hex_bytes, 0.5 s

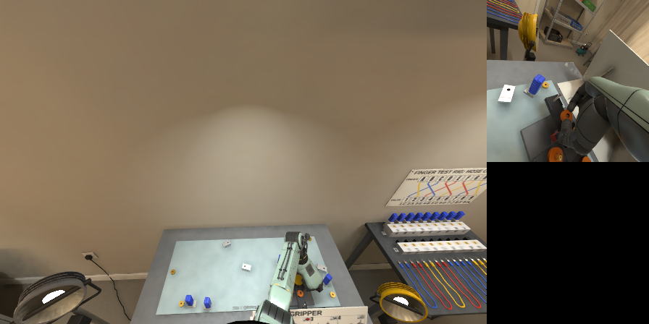R 308 970 336, -2 100 4, 59 5 -81, 9, tips 22 36 129, 24 74 131, 8 54 76, -13 51 67. Base. Camera 1070, 0 60 80, 100 0 0

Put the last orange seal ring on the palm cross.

80080588B800800800FFF800800800800800800800800800800800800800800800
